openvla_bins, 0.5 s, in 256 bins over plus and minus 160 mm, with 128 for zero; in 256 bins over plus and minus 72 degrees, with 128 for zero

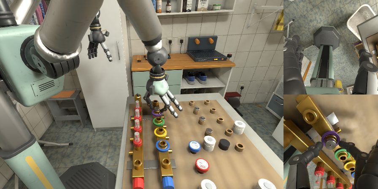R 68 59 647, 5 85 52, 87 22 -44, 35, tips 0 -27 145, 23 101 131, 0 26 147, -23 96 134. L -241 -221 853, 4 85 52, 83 26 -49, 126, tips 0 76 145, 23 -74 147, 0 -74 147, -23 -74 147. Base. Camera 482, -4 -85 -52

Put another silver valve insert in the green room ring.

130 117 122 128 133 131 70 128 128 128 128 128 128 128 128 128 128 130 127 128 128 128 128 128 128 255 128 128 128 128 128 128 128 128 128 128 128 128 128 128 128
